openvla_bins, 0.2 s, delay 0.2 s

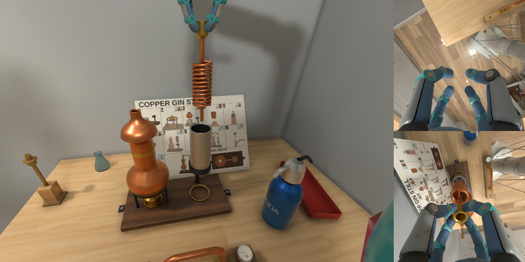R 10 -199 307, 0 87 50, -74 34 -58, 18, tips 0 -14 123, 16 0 122, 0 17 122, -15 0 123. L -383 -33 -3, -1 86 51, 86 -25 44, 32, tips 0 23 123, 22 0 123, 0 -23 123, -23 0 123. Base. Head -40 30. Camera 470, 0 -86 -50

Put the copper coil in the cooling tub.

128 128 128 127 128 128 5 128 128 128 128 128 128 128 128 128 128 128 128 128 128 128 128 128 128 65 128 128 128 128 128 128 128 128 128 128 128 128 128 128 128 128 128
